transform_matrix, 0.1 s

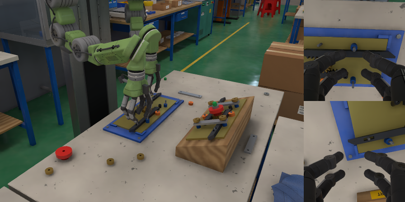R 540 -157 100, 0 0 -100, -15 99 0, 35, tips 19 -26 146, 18 25 146, -18 25 146, -18 -26 146. L 367 48 81, 0 0 -100, -35 94 0, 27, tips 18 21 147, 18 -22 147, -18 -20 147, -18 21 146. Base. Camera 1236 -671 598, -68 57 -45, 64 77 0
right matrix: -0.988 -0.152 -0.001 0.540 -0.152 0.988 -0.001 -0.157 0.001 -0.001 -1.000 0.100; gripper: 0.035; thumb: 0.019 -0.026 0.146; index: 0.018 0.025 0.146; middle: -0.018 0.025 0.146; ring: -0.018 -0.026 0.146
left matrix: -0.938 -0.347 0.005 0.367 -0.347 0.938 -0.002 0.048 -0.004 -0.003 -1.000 0.081; gripper: 0.027; thumb: 0.018 0.021 0.147; index: 0.018 -0.022 0.147; middle: -0.018 -0.020 0.147; ring: -0.018 0.021 0.146
base: 0.000 0.000 0.000

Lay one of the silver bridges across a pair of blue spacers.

right matrix: -0.988 -0.152 0.000 0.540 -0.152 0.988 -0.002 -0.157 0.000 -0.002 -1.000 0.100; middle: -0.018 0.026 0.146; ring: -0.018 -0.025 0.146
left matrix: -0.938 -0.346 0.000 0.367 -0.346 0.938 0.001 0.048 0.000 0.001 -1.000 0.095; gripper: 0.050; thumb: 0.018 0.036 0.147; index: 0.018 -0.036 0.147; middle: -0.018 -0.035 0.147; ring: -0.018 0.035 0.146
